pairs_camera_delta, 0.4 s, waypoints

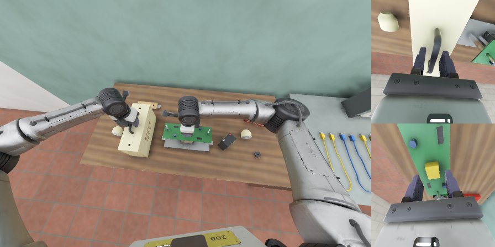R 11 24 581, 0 41 91, 10 -91 40, 50. L -254 -5 590, 0 41 91, 99 9 -4, 32. Base. Head -7 66. Camera 738, 0 -41 -91

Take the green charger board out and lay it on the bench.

R: position x=+0 y=+16 z=+35 rotation rx=+0.1 ry=-0.1 rz=+0.0 | L: position x=+0 y=+0 z=+0 | base forward=+0 left=+0 turn_left=+0.0
